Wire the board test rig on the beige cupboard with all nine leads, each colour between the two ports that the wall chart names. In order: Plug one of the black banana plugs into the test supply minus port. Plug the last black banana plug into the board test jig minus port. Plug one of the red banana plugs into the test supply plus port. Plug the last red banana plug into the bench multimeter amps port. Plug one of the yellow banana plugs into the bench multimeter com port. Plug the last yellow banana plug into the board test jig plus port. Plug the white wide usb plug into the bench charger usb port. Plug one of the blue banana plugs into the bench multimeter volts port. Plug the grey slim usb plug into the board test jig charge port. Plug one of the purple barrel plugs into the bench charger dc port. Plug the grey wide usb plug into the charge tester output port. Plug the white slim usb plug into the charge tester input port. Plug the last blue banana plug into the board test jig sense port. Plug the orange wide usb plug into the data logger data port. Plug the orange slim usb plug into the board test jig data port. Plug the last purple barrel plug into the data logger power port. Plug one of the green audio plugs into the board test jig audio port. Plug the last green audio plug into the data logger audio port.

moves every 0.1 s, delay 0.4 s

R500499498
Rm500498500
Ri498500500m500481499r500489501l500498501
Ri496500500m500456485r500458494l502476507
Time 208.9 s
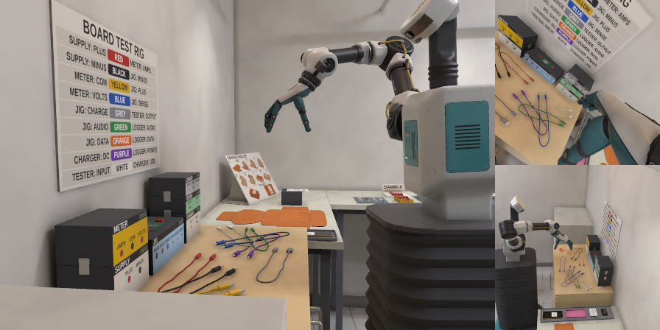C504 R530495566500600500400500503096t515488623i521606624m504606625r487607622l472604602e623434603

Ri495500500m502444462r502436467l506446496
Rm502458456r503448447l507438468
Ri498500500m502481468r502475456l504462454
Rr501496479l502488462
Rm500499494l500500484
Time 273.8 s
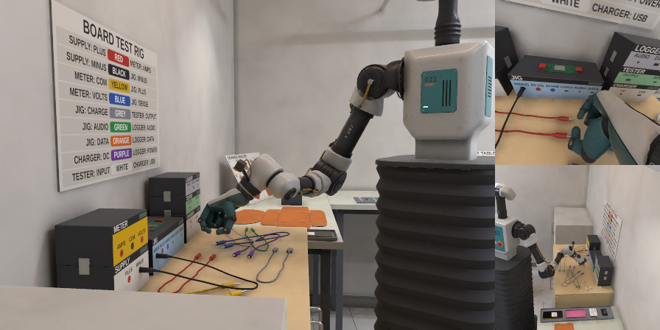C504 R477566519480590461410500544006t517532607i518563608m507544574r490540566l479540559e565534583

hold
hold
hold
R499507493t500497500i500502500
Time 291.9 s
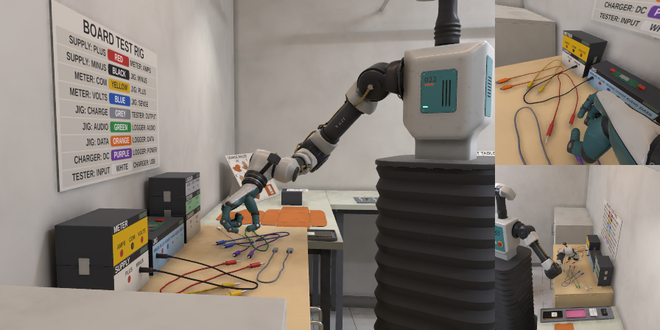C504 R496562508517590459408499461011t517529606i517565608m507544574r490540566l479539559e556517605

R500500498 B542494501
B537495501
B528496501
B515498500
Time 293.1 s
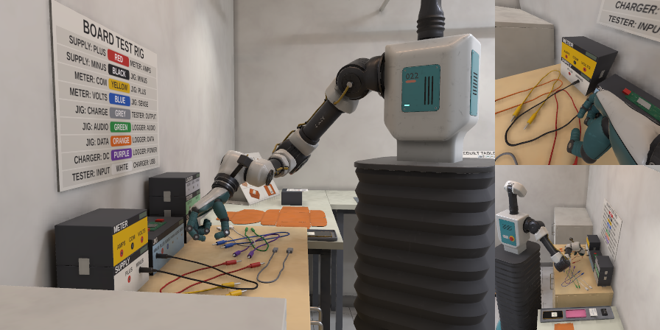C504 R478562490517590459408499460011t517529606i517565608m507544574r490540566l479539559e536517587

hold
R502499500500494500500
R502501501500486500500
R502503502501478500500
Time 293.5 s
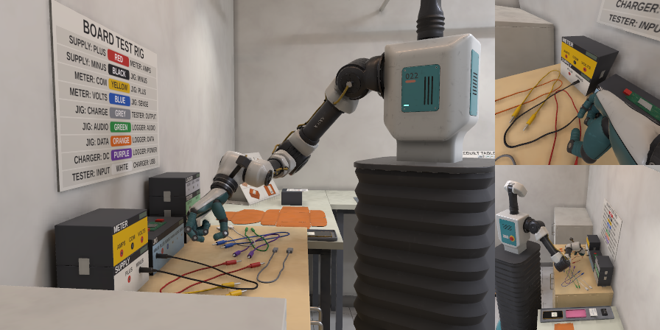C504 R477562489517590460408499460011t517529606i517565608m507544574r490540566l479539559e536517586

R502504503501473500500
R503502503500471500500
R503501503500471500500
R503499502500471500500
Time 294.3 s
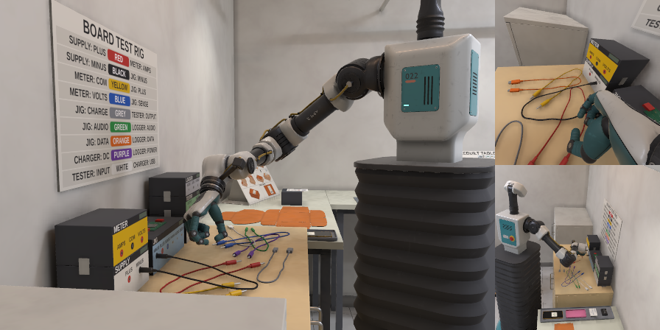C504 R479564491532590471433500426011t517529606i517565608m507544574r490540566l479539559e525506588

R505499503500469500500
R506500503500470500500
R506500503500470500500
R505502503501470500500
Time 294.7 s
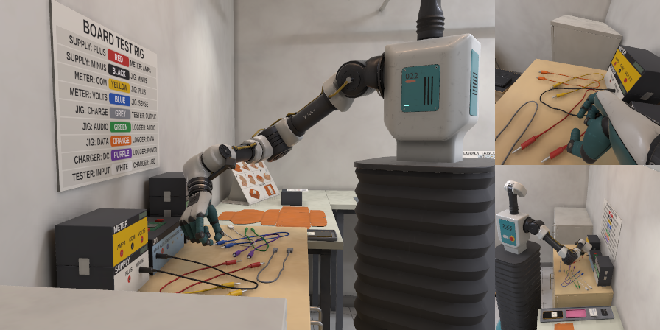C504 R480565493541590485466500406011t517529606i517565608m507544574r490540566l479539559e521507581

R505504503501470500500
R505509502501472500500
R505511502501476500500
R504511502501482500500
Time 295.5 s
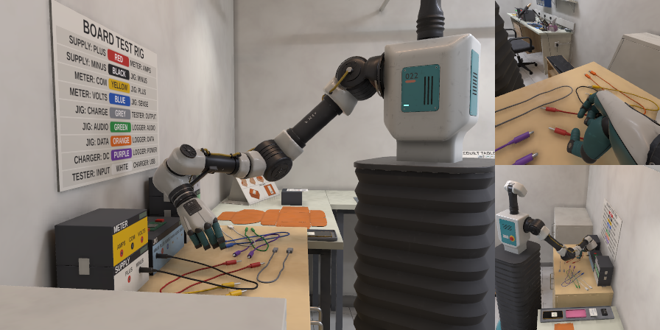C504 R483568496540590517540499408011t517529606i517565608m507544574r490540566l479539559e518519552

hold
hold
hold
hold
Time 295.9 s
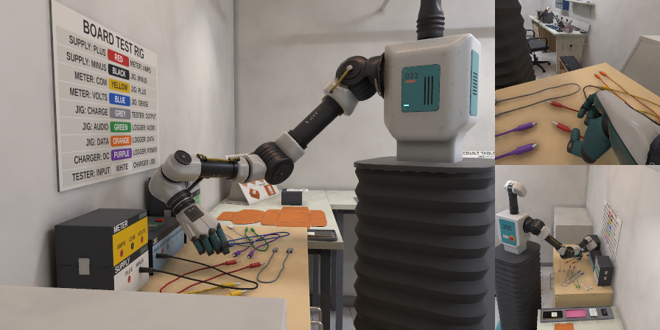C504 R483571497538590522550500413011t517529606i517565608m507544574r490540566l479539559e518520546

R501498501
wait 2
R502498500
hold
R503499501
R507506504500502500500
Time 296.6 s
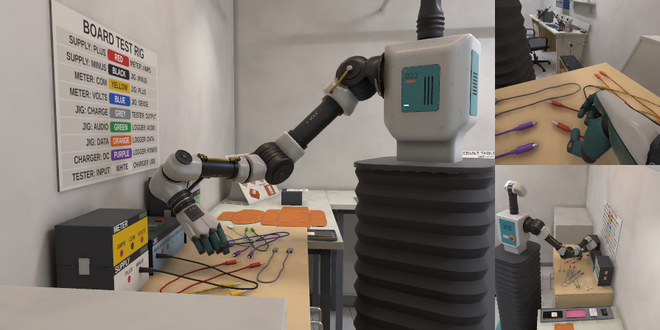C504 R483571497538590522550500413011t517529606i517565608m507544574r490540566l479539559e518520546

R511514507500505500500
R513520508500506500500
R512520508500505500500
R509517505
R506512503
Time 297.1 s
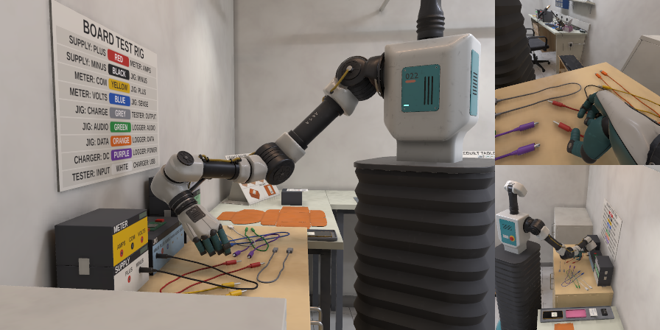C504 R485572498538590521549500413011t517529606i517565608m507544574r490540566l479539559e519520547

R503506500
hold
hold
Rt500505500i501495500
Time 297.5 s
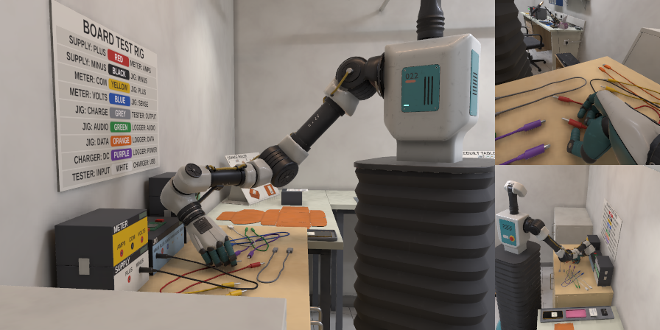C504 R488580500539590519544500410011t517529606i517565608m507544574r490540566l479539559e522522552

hold
hold
Ri500496500
Rt499502501i500496501
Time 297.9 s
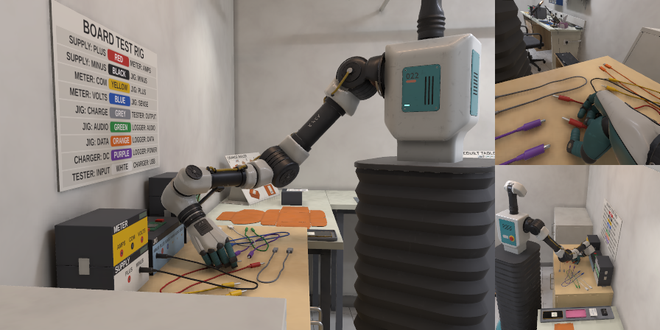C504 R488580500539590519544500410011t518528606i518565608m507544574r490540566l479539559e522523552

Ri500496501
Rt499503501i500496501
Rt500499500i500499500
Rt500503498i501497498m500500499r500500499l500500499
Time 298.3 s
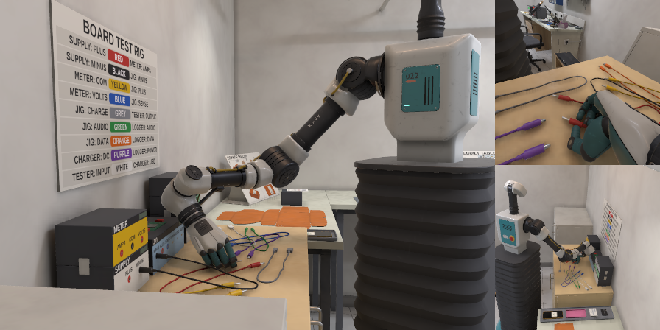C504 R488581500539590519544500410004t518533606i519559607m507544574r490540566l479539559e522523552

Rt500506496i501494496m500500497r500500497l500500497
Rt500509496i501493496l501500497
Rm500500497r500500497
Rt500508497i501492497m500500497r500500497l501501498
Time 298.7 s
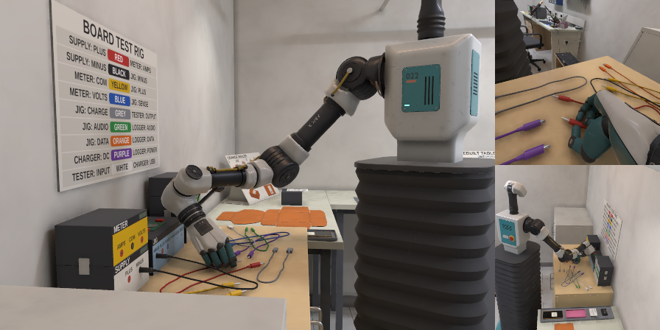C504 R489580500539590519544500410002t518534606i519556608m507544574r490540566l479539559e522523552

Rm500500497l500500498
Rm500500497r499500497l500500498
Rm500500497r499500497l500500498
R502499501
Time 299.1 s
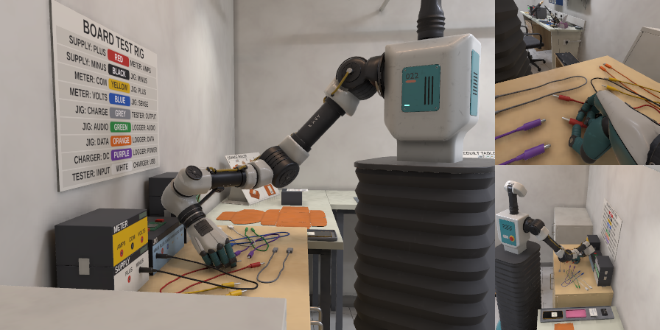C504 R489581500539590519544500410000t518535605i519556606m507544571r491540562l479539556e523523552

R502496501m500500497r500501498l500501498
R502492500
R501488500t501507497i502494497m500500497r500501498
R501485500t501504498i501496498m500501498r500501499l500501499
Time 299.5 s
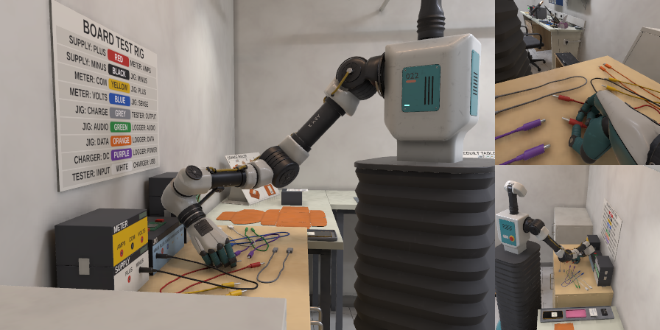C504 R489581500539590519544500410000t518535605i519555607m507544567r490540559l479540554e522523552

R501483500t500503499i500497499
R503478498500501499500i500497498r500502499
R505472497501503498500r500501500
R508464495502506495500
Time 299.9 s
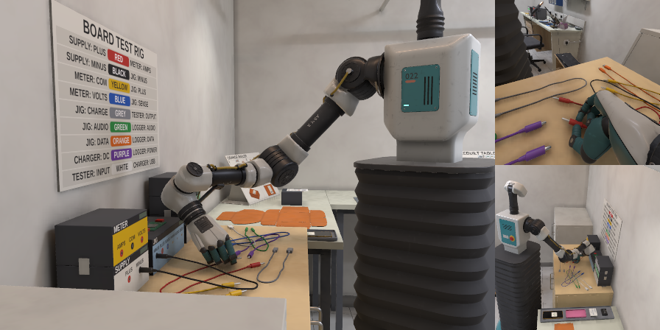C504 R489578500539590519544500410000t518535606i519555608m507544564r490541557l478541552e522522554

R511456493504507490500
R512450492506509484500t501504498
R512449492507512479500t501505498i500496498
R511450491507513478500t502506497i501495497
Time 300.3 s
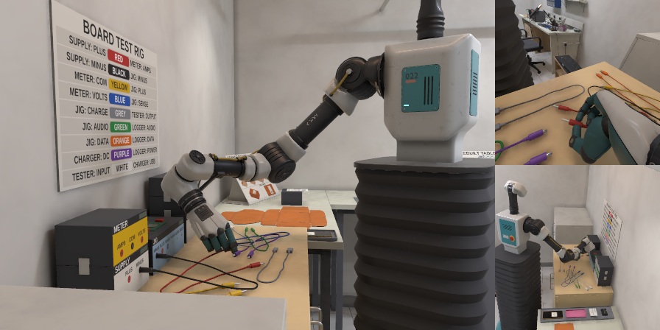C504 R490570500541589519542500409001t517535606i519555608m507545563r490543556l478541551e521520557

R511449490506511480500t501507497i501494497r500501499
R509447488504507485500t501508496i501493496
R506445485502504491500t501506497i501494497
R502447480501503495500t501507496i502493496
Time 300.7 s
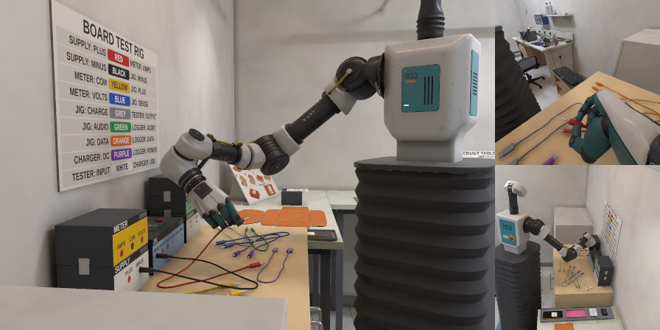C504 R494552497561577519530500405000t518535606i519555607m507545563r490543557l478541551e517515561

R498448476501504496500t501506497i501494497
R494451474501507493500t500503498i500496498m500500499
R492453473501511490500t500503499i500497498
R491456474501512490500m499500500
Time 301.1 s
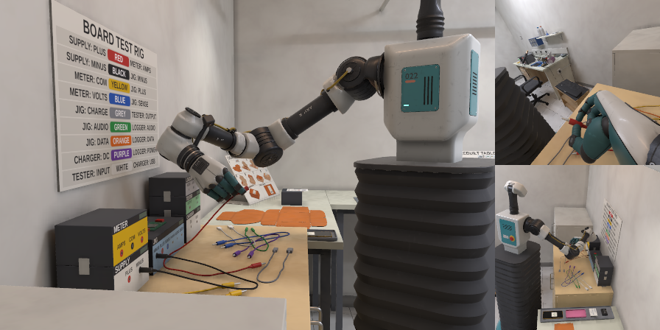C504 R497532492574565516521500402000t518535606i519555607m507545563r490543556l478541551e513509563

R492460476500509493500m500500501
R494468480500506496500
R496476485r499500500
R498484490
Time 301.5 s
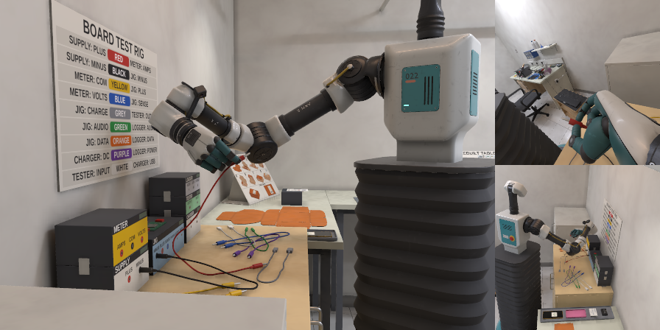C504 R495514482581557509511500401000t518535606i519555607m507545562r490543556l478541551e508505556

hold
hold
hold
hold
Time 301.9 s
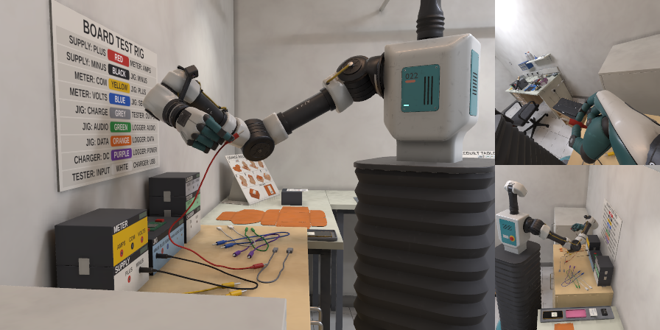C504 R492503475585553504504500400001t518535606i519556607m507545563r490543556l478541551e506503549

hold
hold
hold
hold
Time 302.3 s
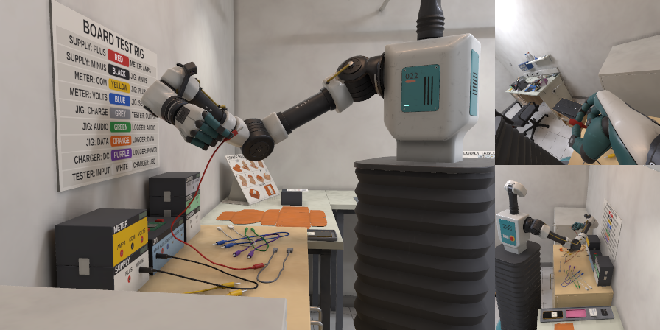C504 R492502474585553504504500400001t518535606i519556607m507545563r489543556l478541551e505503547

hold
B503502498
B511507490
B522515480
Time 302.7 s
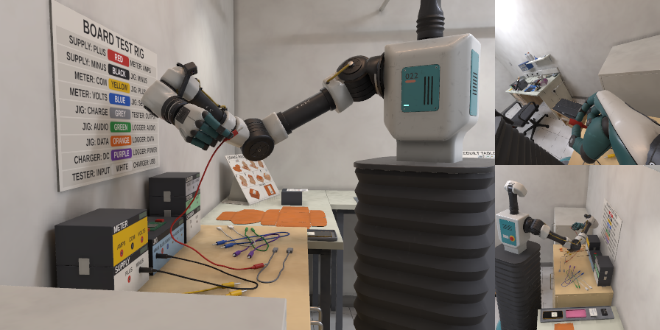C504 R492502474585553503504500400001t518535606i519556607m507545563r489543556l478541551e505503547

B532521471
B538525466
B540526464
B537525467
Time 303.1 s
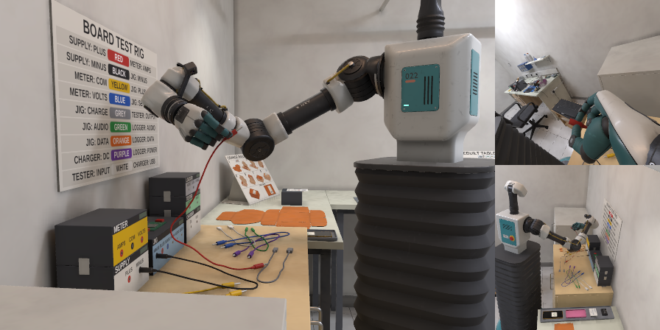C504 R491501475585553502502500400001t518535606i519556607m507545563r489543556l478541551e506503547

B530520472
B520513481
B509506491
B508507492
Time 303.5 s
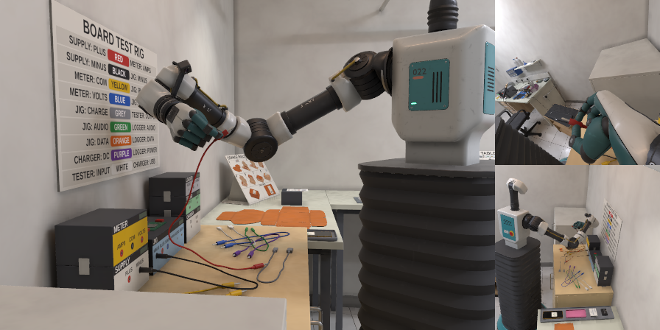C504 R486501466585553494493500400001t518535606i519556607m507545563r489543556l478541551e507503539

B516515484
B528525474
B536531467
B539534465
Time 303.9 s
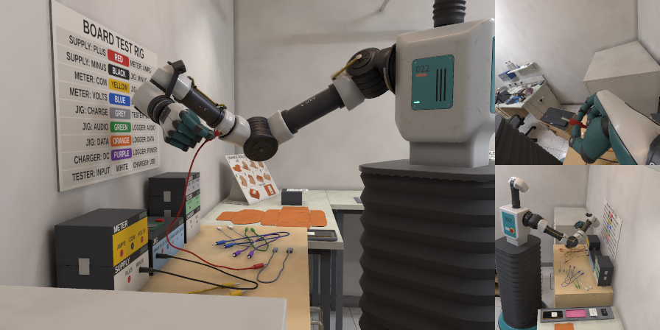C504 R483502464584553490488500401001t518535606i519556607m507545563r489543556l478541551e508502536

B536532466
B529526472
B519516482
hold
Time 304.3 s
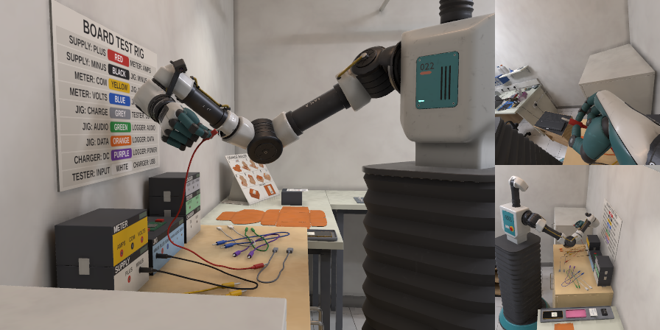C504 R481501459583553483480500402001t518535606i519556607m507545563r489543556l478541551e510503527

hold
hold
hold
hold
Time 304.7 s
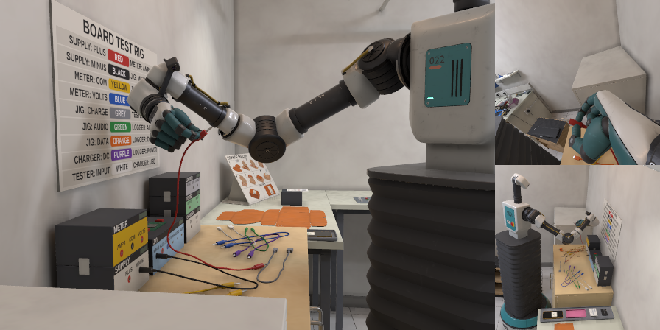C504 R477501452582553478474500404001t518535606i519556607m507545563r489543556l478541551e513502520

hold
hold
hold
hold
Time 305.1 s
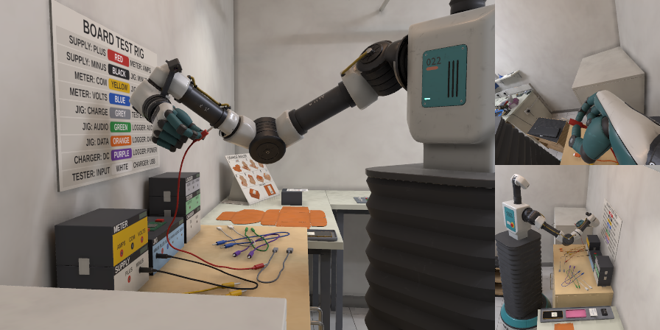C504 R478502455582553478474500404001t518535606i519556607m507545563r489543556l478541551e513502520

hold
hold
Rt501504498i500497499r500500501
hold
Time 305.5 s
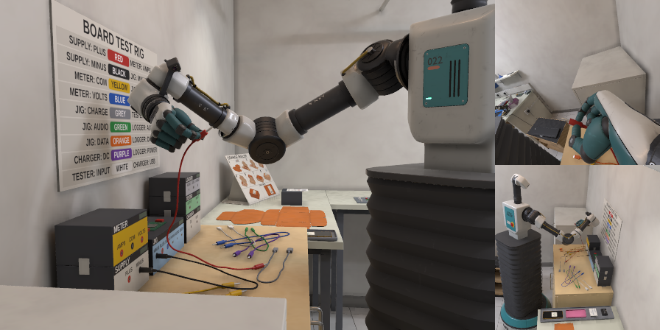C504 R478502453582553478474500404001t518535606i519556607m507545563r489543556l478541551e512503519

hold
R502511498501501505500
R503526496503503511500
R505543494505504516500
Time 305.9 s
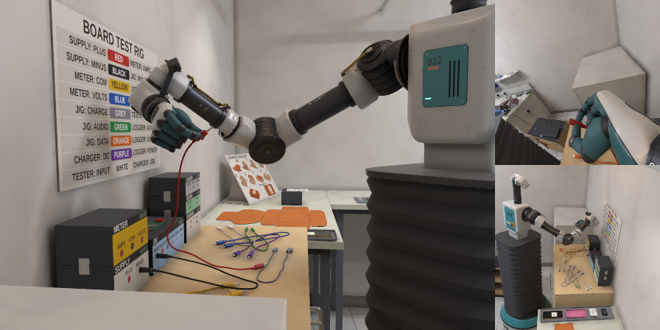C504 R478502454582553478474500404001t518535606i519556608m507545563r490543556l478541551e512503520

R506551493506504519500
R506556492507507520500t501504498i501496498
R505555492507512520500t501505498i501495498r500500499
R505549493507519516500t501506498
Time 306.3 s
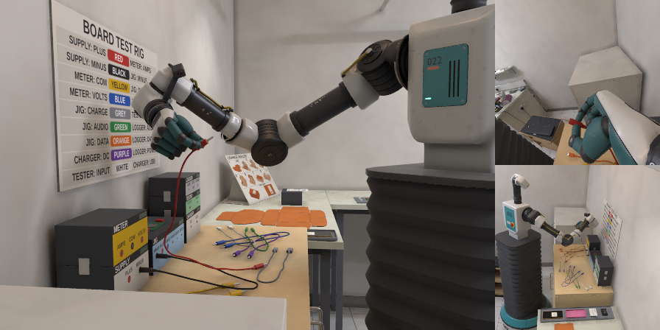C504 R478508453577560477472500404000t518535606i519556608m507545563r490543557l478541551e514504521

R504540495506525513500t501507497i501494497
R502531497506529509500t501508496i501493496
R501525497505531507500t501508496i502492496m500500499
R499522497504531505500t501509495i502491495
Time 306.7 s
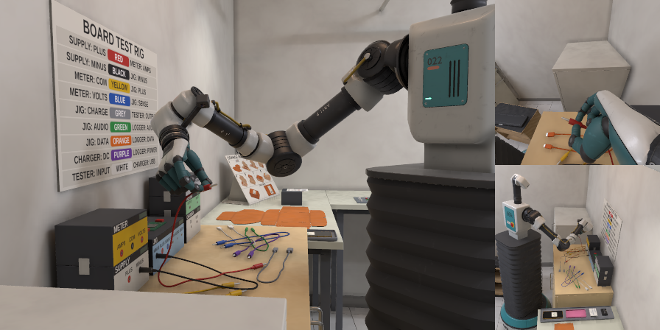C504 R478530450557579476461500408000t519535606i519555608m507545563r490543557l478541551e522512526

R498520496504531504500
R497518497503531503500
R496516497503532502500
R495515498503532501500
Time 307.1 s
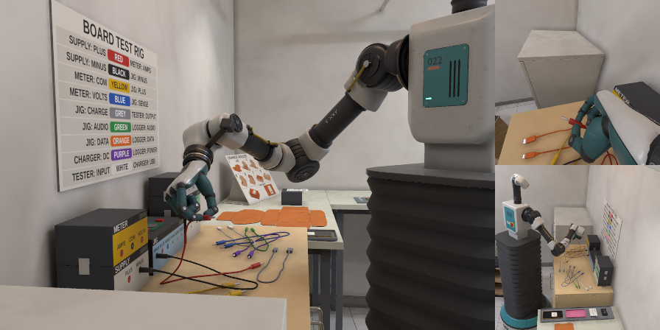C504 R478542449536586465430500428000t519535606i519555608m507545563r490543556l478541551e535517535

R495513498502532500500
R494514498502532500500
R493514498501532500500
R493513498501532500500
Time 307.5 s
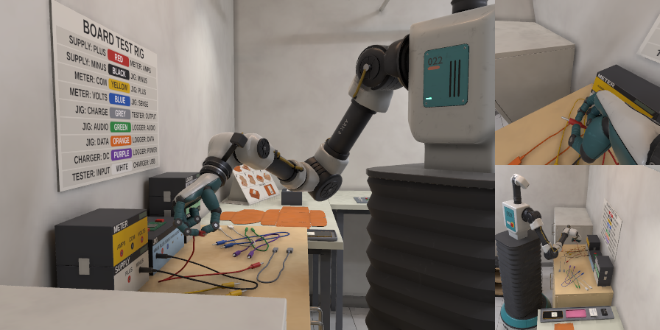C504 R476549448517589457408499461000t519535606i520555608m507545562r490543556l478541551e548529529

R493512498501532499500
R492511498501532499500
R492511497501532499500
R491511497500532500500
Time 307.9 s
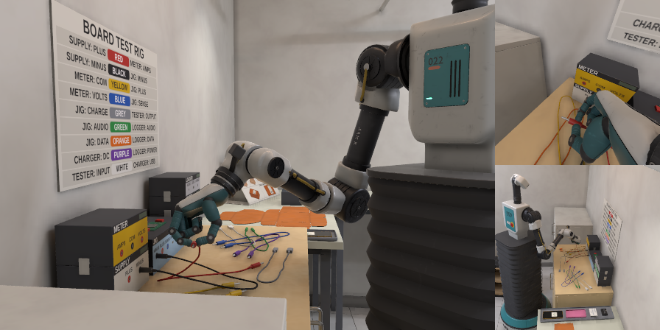C504 R472555447499589455400499501000t519535606i520555608m507545562r490543556l478541551e561540510

R492510497500532500500
R491510497500532500500t501508496i501492495
R491509497501532500500t501509496i501491495
R491509497501531500500t501508496i501492495
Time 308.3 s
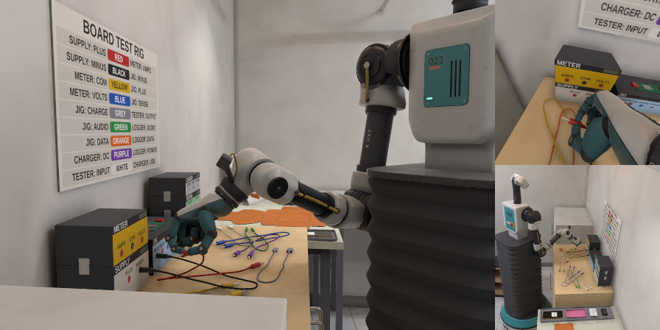C504 R469559448482590460409500541000t519535606i520555608m507545562r490543556l478541551e569544491

R492509498500531500500t500505498i500495497
R491509498500531500500t500504499i500496498
R491509498500532500500m500500501
R490509498500532500500
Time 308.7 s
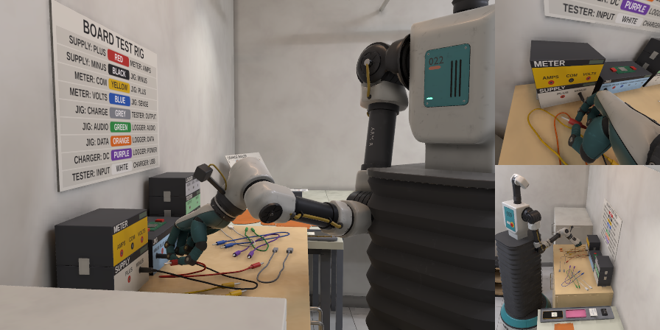C504 R465563447467590470433500574000t519535606i519555608m507545562r490543556l478541551e568542477

R490510498500531500500t501505497i501495497
R491509498500529500500
R492507499500526500500t501506497
R494505499500520500500t501504498i501496497
